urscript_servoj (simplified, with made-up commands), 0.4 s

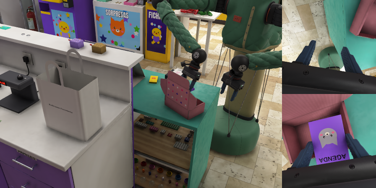R joints 101 21 -120 103 65 -66 104, 812 1 123, 43 -10 -90, -22 -98 0, 74. L joints 90 52 -97 98 97 -77 36, 811 280 185, -3 -17 -98, -14 -97 18, 60. Torso joints 691. Base. Camera 2070 835 996, -61 -59 -53, -69 72 0
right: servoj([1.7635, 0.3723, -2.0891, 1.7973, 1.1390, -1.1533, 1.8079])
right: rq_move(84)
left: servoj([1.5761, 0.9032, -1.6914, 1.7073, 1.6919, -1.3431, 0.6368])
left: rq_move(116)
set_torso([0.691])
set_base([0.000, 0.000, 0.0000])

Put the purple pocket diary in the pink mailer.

right: servoj([1.6725, 0.2942, -2.1139, 1.6596, 1.0574, -1.0695, 1.7600])
right: rq_move(106)
left: servoj([1.5760, 0.9031, -1.6919, 1.7092, 1.6903, -1.3420, 0.6389])
set_torso([0.692])
set_base([0.000, 0.000, 0.0001])
